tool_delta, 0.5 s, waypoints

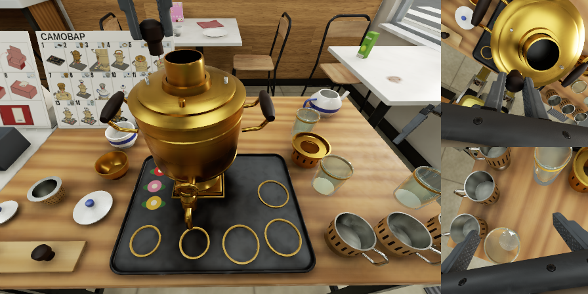R 432 299 260, -44 87 -24, -50 -1 87, 110. L -82 63 260, 0 100 -1, 92 1 38, 25. Base. Head 0 46. Camera 441, 0 72 69, 100 0 0

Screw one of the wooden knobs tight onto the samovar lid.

R500500500500500500501 L504566501499501426489 B500500500
